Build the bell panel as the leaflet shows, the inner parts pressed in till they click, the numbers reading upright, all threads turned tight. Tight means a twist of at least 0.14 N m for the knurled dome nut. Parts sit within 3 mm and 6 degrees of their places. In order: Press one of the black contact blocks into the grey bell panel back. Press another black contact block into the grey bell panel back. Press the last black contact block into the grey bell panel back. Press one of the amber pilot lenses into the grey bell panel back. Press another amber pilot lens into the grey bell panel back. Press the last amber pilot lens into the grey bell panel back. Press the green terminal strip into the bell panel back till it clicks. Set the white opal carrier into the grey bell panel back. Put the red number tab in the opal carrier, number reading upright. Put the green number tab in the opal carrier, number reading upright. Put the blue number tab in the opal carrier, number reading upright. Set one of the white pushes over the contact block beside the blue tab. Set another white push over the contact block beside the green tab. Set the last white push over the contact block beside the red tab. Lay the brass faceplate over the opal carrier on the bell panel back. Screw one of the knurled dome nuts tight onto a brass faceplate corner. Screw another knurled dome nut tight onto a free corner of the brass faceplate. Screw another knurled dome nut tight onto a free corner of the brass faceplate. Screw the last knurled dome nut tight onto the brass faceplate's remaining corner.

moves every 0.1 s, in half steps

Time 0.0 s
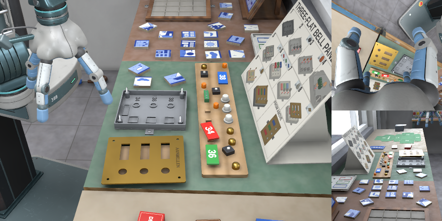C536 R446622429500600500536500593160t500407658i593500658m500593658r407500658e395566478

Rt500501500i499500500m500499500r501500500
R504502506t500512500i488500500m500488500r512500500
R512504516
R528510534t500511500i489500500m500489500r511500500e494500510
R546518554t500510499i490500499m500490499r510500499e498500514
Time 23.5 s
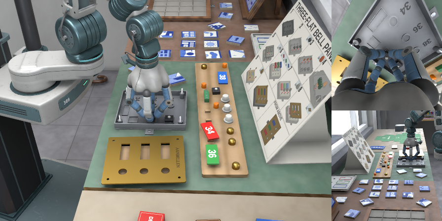C536 R485676479500600500600500494019t500481657i519500657m500518657r482500658e443566516

R502508498
R502508498
R500508500
R500508500
R500506500
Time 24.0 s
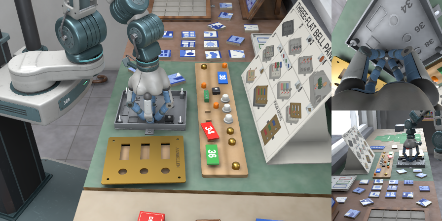C536 R486679479500600500600500494019t500481657i519500657m500518657r482500658e444566515

R500510500
R500516500
R500520500
R500524500
R500524500
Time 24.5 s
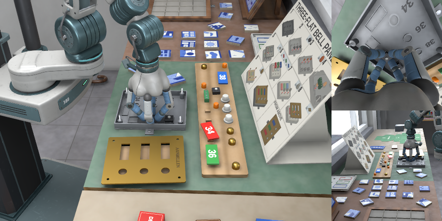C536 R486679479501600500600499494018t500481656i519500657m500518657r482500657e445566514

R500520500
R500510500
R500498500
R500496500
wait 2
Rt500507497i488500494m500488494r513500494
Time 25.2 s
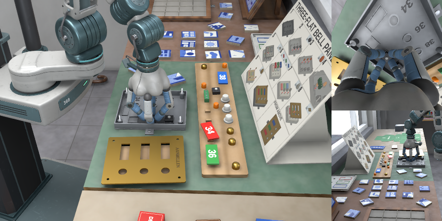C536 R486679479500600500600500494020t500480657i520500657m500519657r481500658e444567515

Rt500502499i496500498m500496498r504500498
Rt500499500i501500500m500501500r499500500
Rt500497500i503500500m500503500r497500500
Rt500495500i505500500m500504500r495500500
hold
Rt500499500m500503500r496500500
Ri501500500r496500501
R500498498r496500501
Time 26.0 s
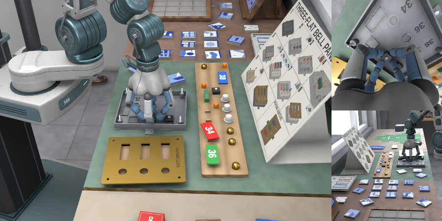C536 R486679479500600500600500494029t500476657i525500657m500523657r479500656e444566515

R500482498r495500501
R502466500
R512462508t500499500m500502500r496500500
R528470518i501500500r499500500
R554484534500496500500t500498501
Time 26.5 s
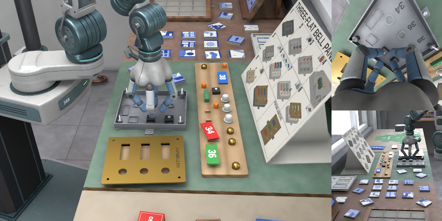C536 R489671481500600500600500494030t500476657i525500657m500525657r473500657e442566518

R578496551500494500500
R597500561500494500500m500501500
R607500567500494500500t500499500
R609500569502492500500
R609502569502492500500
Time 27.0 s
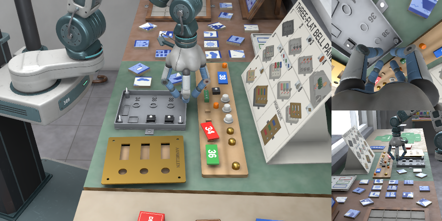C536 R514671497499600500600501500034t500474657i526500657m500526657r474500657e456569519

R601502563500494498500
R589500557500494498500
R566502541
R540504522500498498500
R518504510
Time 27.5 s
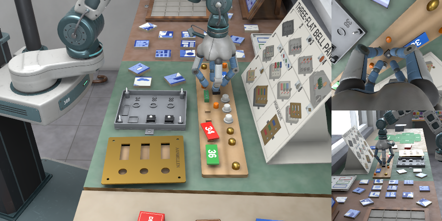C536 R534671510499600500600501504034t500474657i526500657m500526657r474500657e470576522

hold
hold
R500500498
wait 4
R500500498
hold
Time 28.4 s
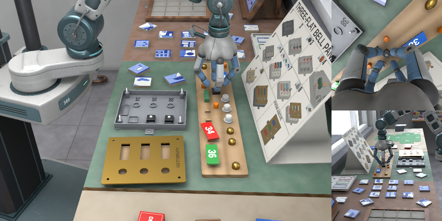C536 R535672511500600500600500504034t500474657i526500657m500526657r474500657e471576522

hold
hold
R500504498t500511500i489500500m500489500r512500500
R500508498i488500500
R500510498t500509500i492500500m500491500r508500500
R500508498t500503498i494500497m500494497r506500497
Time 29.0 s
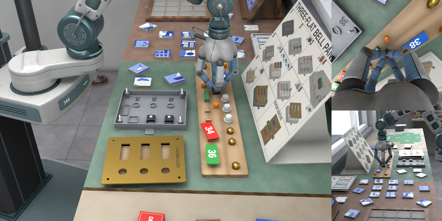C536 R535673510500600500600500504015t500483657i516500658m500517657r484500658e471577522

R500508498t500502500i498500500m500497500r502500500
R500508500t500504499i494500498m500495498r506500498
R500508500t500507497i489500495m500490495r511500495
Rt500499501i501500501m500501501r499500501
R502502504t500502500i497500499m500497499r503500499
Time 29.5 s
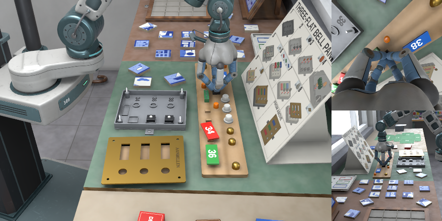C536 R535675510500600500600500504005t500488656i511500655m500512655r489500655e472577522

R502500508t500497502i504500502m500504502r496500502
R504502514t500502499i497500499m500497499r504500499
R504502516t500499500i503500502m500501501r498500501
R504502514
R504500512t500499501i505500503m500501501
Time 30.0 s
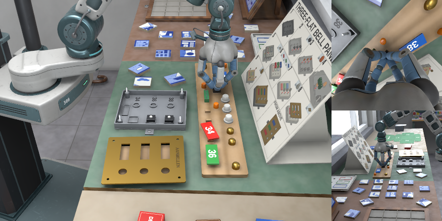C536 R536675513500600500600500504009t500486657i511500656m500514657r487500657e472577523

Ri505500503
hold
Ri501500500
hold
Rt500494500i505500499m500506500r494500500
Rt500485499i512500499m500512500r487500500
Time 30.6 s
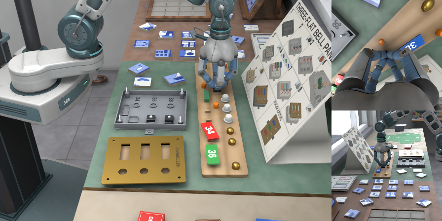C536 R536675514500600500600500504011t500485658i515500658m500515657r485500657e473578524

Ri511500500
Rt500492500
Rt500499500
hold
R500498500t500501500
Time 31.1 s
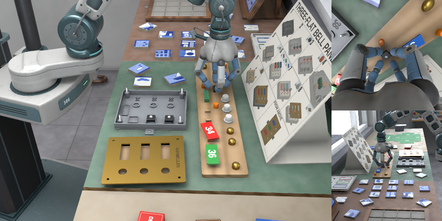C536 R536675514500600500600500504034t500473657i526500658m500526657r474500657e473578524

R498486496
R498476494
R498480494
R500494498
R500502500
